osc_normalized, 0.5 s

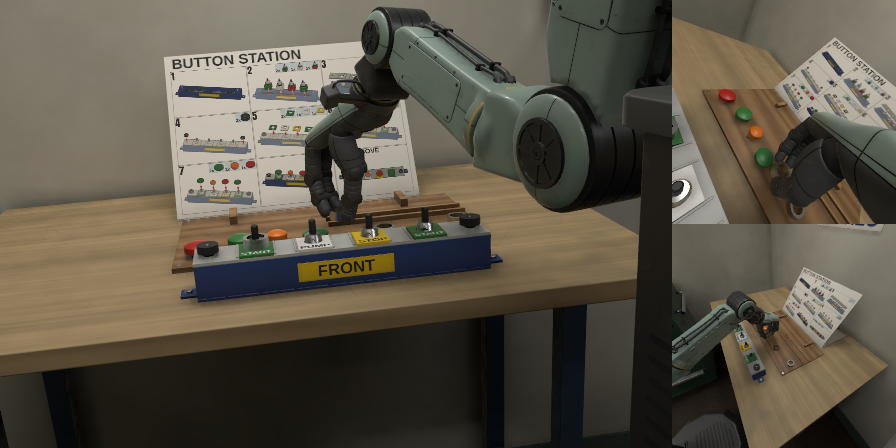R 603 149 54, 1 0 -100, 92 40 1, 23, tips 19 35 148, 31 76 150, 8 79 150, -13 49 71. Base. Camera -371 326 331, 94 -16 -29, -19 -98 -7

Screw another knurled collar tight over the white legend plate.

[-0.551, 0.289, 0.246, 0.002, 0.005, 0.472, 0.85, 0.000, 0.000, 0.000, 0.000, 0.000, 0.000, 0.000, 0.000, 0.000, 0.000, 0.010, -0.014, 0.000, 0.000, 0.000]
